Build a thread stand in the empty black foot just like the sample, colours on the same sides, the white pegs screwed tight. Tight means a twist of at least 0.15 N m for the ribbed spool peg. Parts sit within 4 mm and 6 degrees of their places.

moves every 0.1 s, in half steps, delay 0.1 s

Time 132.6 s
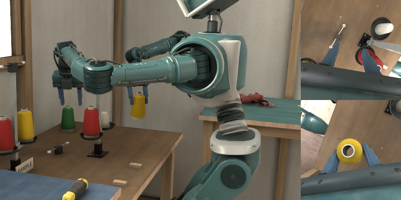C511 R490590694511591461404500473054e540527766 L429583639502594534600498498054e466541555

R414442421482582505500e464470478 L458622522496520503500
R421446429479574501500e463472475 L460616518492532503500
R428450437479566501500 L463610518491542505500
R444462451483552503500 L469590514491538505500
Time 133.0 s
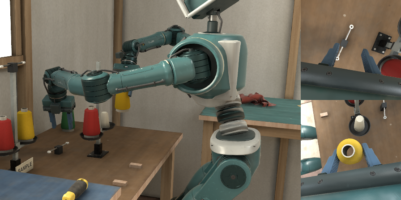C511 R472578678483586452404498530054e532520761 L420608644507595529598499480054e463551566

R459472465488538503500 L478566509494530504500
R478484481493520501500 L489536504496516503500
R492494494 L497514501
hold
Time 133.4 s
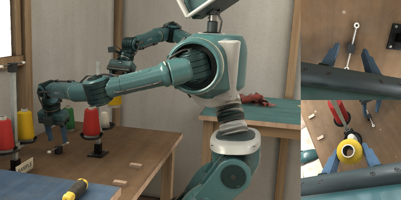C511 R465573672471582451414500551054e527516758 L416619645510596524593500463054e463556579

hold
R488504483
R477506465
R473506456502500501500
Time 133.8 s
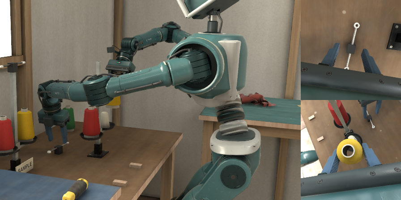C511 R463574669471582450414500551054e525516757 L416620646510597524593500463054e463556579

R474506457 L500500500500502500500
R477516465 L500500500
R482530473e472502475 L500500500
R491542487
